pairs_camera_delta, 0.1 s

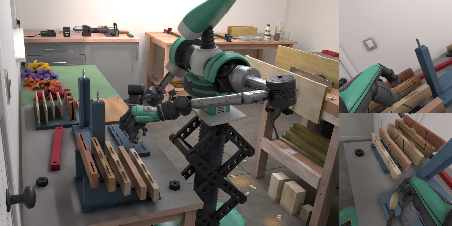R -126 117 1525, 30 88 36, -48 47 -74, 32, tips 15 15 110, 16 78 112, 6 45 64, -10 42 57, -22 41 52. L -150 55 1255, -57 69 45, 82 43 38, 17, tips 15 -30 124, 24 -63 126, 6 -62 126, -10 -40 66, -21 -39 59. Base. Camera 737, 6 -93 -36

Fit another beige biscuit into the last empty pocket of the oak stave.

R: position x=-17 y=-13 z=+10 rotation rx=+0.6 ry=+0.9 rz=-3.5 grip=-4 thumb thumb_x=-1 thumb_y=+3 thumb_z=+0 index index_x=-1 index_y=-2 index_z=+0 middle middle_x=+0 middle_y=+0 middle_z=+0 ring ring_x=+0 ring_y=+0 ring_z=+0 little little_x=+1 little_y=-1 little_z=+1 | L: position x=+1 y=+2 z=+39 rotation rx=+1.1 ry=+1.0 rz=+4.5 grip=-2 thumb thumb_x=+0 thumb_y=-1 thumb_z=+0 index index_x=-1 index_y=+0 index_z=-1 middle middle_x=+0 middle_y=+0 middle_z=-1 ring ring_x=+0 ring_y=+0 ring_z=+0 little little_x=-1 little_y=+0 little_z=-1 | base forward=+0 left=+0 turn_left=+0.0
